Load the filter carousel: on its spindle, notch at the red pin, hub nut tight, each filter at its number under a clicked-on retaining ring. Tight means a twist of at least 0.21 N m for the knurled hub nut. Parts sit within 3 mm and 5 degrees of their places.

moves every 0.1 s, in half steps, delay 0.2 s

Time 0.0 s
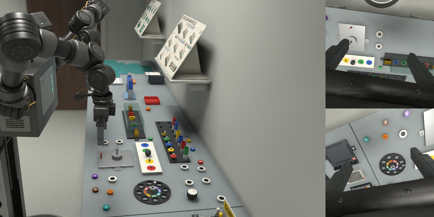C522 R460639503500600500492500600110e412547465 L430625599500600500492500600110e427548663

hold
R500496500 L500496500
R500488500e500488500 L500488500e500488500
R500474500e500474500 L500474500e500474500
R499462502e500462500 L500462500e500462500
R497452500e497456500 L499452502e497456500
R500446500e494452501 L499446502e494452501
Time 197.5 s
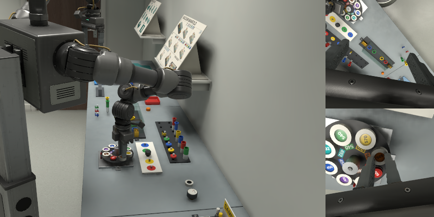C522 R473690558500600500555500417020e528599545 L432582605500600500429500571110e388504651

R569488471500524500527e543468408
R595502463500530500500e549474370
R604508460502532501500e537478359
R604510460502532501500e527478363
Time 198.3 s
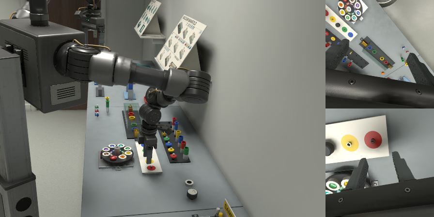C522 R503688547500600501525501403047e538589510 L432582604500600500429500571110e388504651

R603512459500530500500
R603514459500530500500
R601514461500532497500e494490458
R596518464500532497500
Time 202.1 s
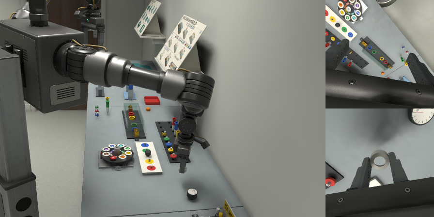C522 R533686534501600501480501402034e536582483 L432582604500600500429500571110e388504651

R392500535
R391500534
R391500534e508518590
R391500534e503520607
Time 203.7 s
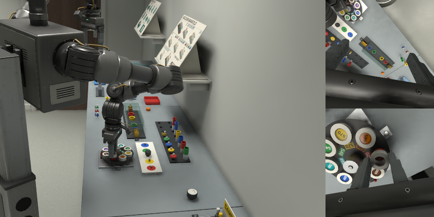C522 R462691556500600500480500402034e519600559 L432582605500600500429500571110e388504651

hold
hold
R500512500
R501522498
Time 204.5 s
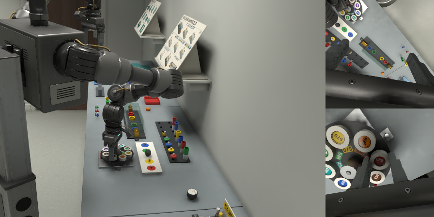C522 R463695557500600500480500402034e520604556 L432582605500600500429500571110e388504651

hold
hold
R500492500
R500482500
R499480502
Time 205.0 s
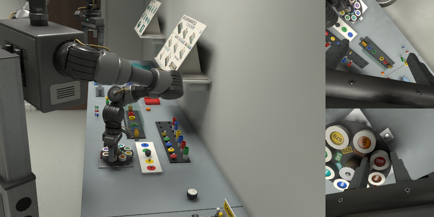C522 R463695556500600500480500402040e520604556 L432582605500600500429500571110e388504651

R499484502
hold
hold
hold
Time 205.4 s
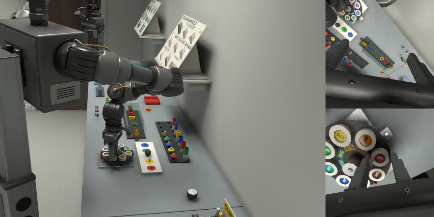C522 R463691557500600500480500402040e520601558 L432582605500600500429500571110e388504651

R498500499500500500480
R498500499
hold
hold
hold
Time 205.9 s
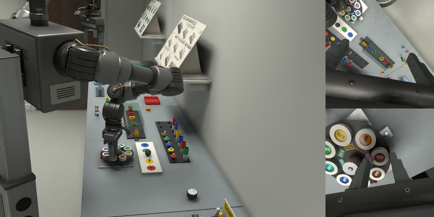C522 R463691557500600500480500402030e520601558 L432582605500600500429500571110e388504651

hold
R500502500
R500508500
R500514500
R500518500
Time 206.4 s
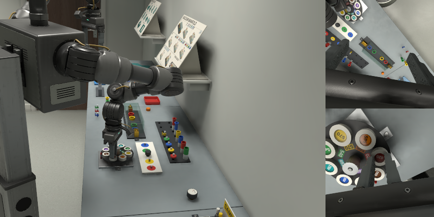C522 R463692557500600500480500402020e520602557 L432582605500600500429500571110e388504651

R500520500
R502528501
R502530501
hold
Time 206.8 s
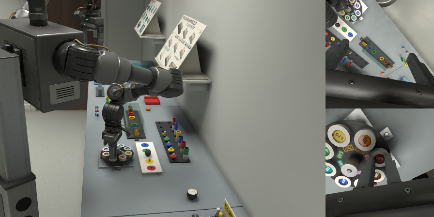C522 R463693556501600500480500402020e520602557 L432582604500600500429500571110e388504651

R500520500
R500500500
R500490500
R500488500
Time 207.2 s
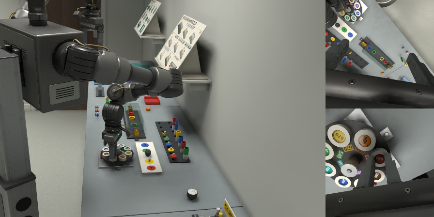C522 R463693556501600500480500402020e520603557 L432582605500600500429500571110e388504651

hold
hold
hold
R502478501
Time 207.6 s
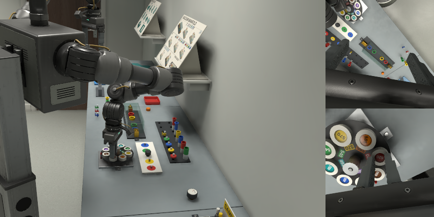C522 R463691557500600500480500402020e520601558 L432582605500600500429500571110e388504651

R504456505
R512438534
R521432563
R526426579e514400508
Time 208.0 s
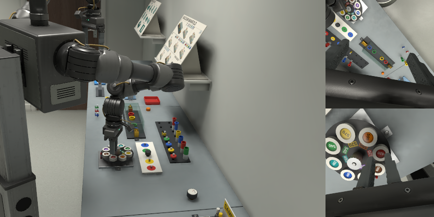C522 R464684559500600500480500402020e520594560 L432582605500600500429500571110e388504651

R527426577e510402503
R524440562
R517458545
R509482522
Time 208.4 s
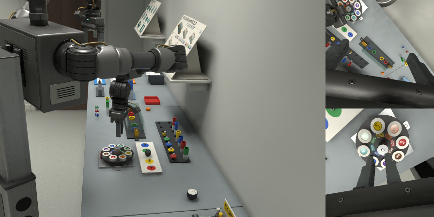C522 R469669574501600500480500402020e522575561 L432581605500600500429500571110e389503652

R504492508
hold
hold
hold
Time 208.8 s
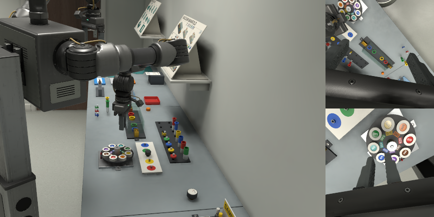C522 R470667577500600500480500402020e522572561 L432582605500600500429500571110e389503652

R498502499500500500530
hold
R500500500
hold
hold
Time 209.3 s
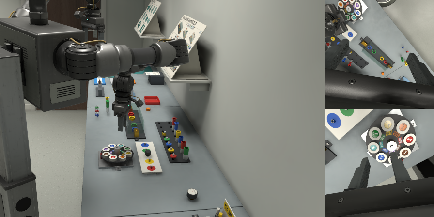C522 R470667577500600500480500402047e522572561 L432582605500600500429500571110e389503652

hold
hold
hold
hold
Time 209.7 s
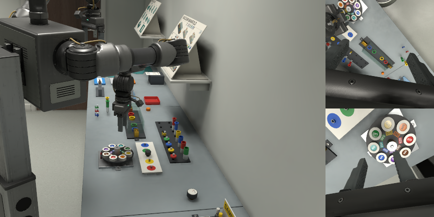C522 R470667577500600500480500402050e522572561 L432582605500600500429500571110e389503652

hold
hold
hold
hold
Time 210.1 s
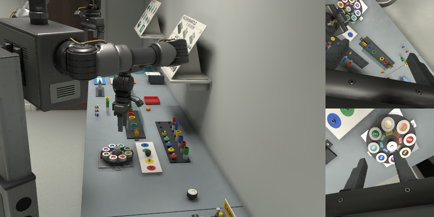C522 R470667577500600500480500402050e522572561 L432582605500600500429500571110e389503652

done
